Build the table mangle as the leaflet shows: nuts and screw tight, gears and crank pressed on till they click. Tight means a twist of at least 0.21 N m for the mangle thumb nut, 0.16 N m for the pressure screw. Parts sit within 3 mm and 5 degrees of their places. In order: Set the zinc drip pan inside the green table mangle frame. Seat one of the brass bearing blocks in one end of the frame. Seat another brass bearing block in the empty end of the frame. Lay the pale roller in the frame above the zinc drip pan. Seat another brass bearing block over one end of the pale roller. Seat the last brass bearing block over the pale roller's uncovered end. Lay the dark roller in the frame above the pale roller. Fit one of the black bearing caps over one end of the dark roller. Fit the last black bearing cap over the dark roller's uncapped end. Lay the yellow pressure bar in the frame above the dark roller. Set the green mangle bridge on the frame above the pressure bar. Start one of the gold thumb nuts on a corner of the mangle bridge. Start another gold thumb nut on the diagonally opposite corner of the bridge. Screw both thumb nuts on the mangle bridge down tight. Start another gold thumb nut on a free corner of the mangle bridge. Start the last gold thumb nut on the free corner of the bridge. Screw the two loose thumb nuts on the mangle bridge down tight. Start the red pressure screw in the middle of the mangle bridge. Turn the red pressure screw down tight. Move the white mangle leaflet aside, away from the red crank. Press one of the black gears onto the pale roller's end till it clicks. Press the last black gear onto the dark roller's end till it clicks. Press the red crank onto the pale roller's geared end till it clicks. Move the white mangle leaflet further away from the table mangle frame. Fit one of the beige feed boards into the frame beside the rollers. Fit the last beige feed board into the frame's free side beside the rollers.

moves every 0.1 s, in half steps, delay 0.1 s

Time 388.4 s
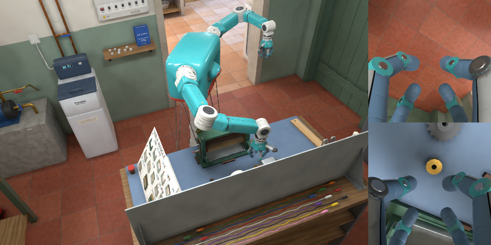C542 R576791498500600500400500499041t500473623i527500623m500527623r472500623e509712498 L625752697500600500400500491034t500524623i524500623m500476623r476500623e587699760

hold
R498498501
hold
hold
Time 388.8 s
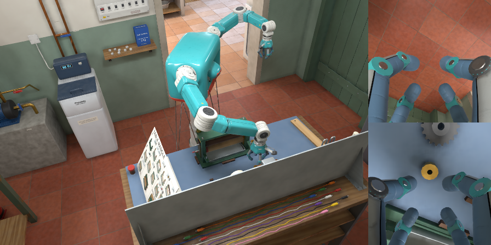C542 R575793497500600500400500498041t500473623i527500623m500527623r472500623e508714498 L625752697500600500400500491034t500524623i524500623m500476623r476500623e587699759

hold
R500524500
R502550499
R501562497
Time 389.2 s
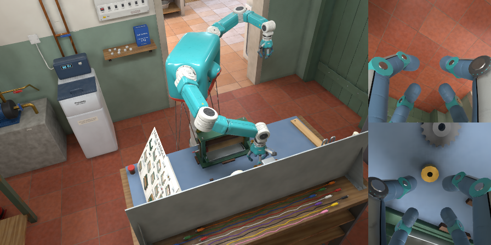C542 R575797497500600500400500498041t500473623i527500623m500527623r472500623e509715499 L625752697500600500400500491034t500524623i524500623m500476623r476500623e587699759

R502558499
R500552500
R500542500
R498524501
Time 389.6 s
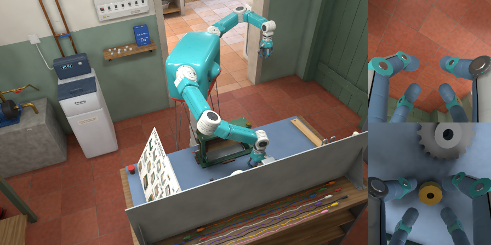C542 R576808496500600500400500498041t500472623i527500623m500527623r472500623e512722501 L625752697500600500400500491034t500524623i524500623m500476623r476500623e587699759

hold
hold
Rt500505500i496500500m500496500r504500500
Rt500513500i489500500m500488500r512500500
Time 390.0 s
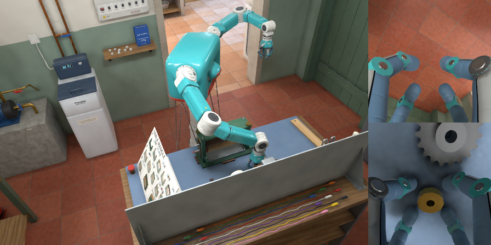C542 R576811496500600500400500498041t500473623i527500623m500527623r472500623e513724501 L625752697500600500400500491034t500524623i524500623m500476623r476500623e587699759

Ri489500500m500488500
Rt500506500i490500500m500492500r511500500
Ri495500500r506500500
Rt500505498i495500498m500493497r505500498
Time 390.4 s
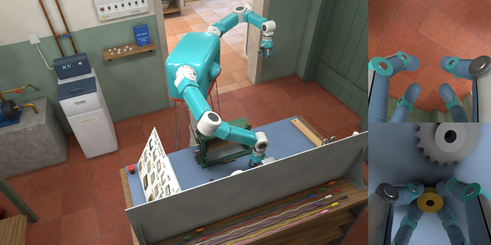C542 R576811496500600500400500498023t500482624i518500624m500519624r482500624e513724501 L625752697500600500400500491034t500524623i524500623m500476623r476500623e588699759

Rt500512494i486500492m500484492r514500492
Rt500518490i478500486m500476486r522500486
Rt500519489i476500485m500474484r524500485
Rt500518490i477500486m500475485r523500486
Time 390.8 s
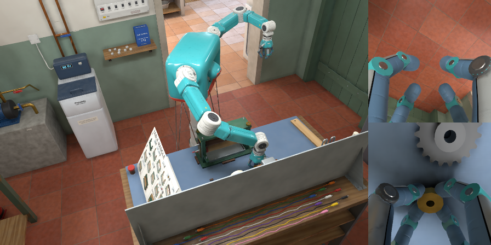C542 R576811496500600500400500498020t500484623i517500623m500518623r483500623e513724501 L625752697500600500400500491034t500524623i524500623m500476623r476500623e588699759

hold
hold
R499470503 L500504483500480500500t500499500i497500499m500503499r504500499
R498442505500504500500 L504510463500458500500t500493498i489500496m500511496r512500496
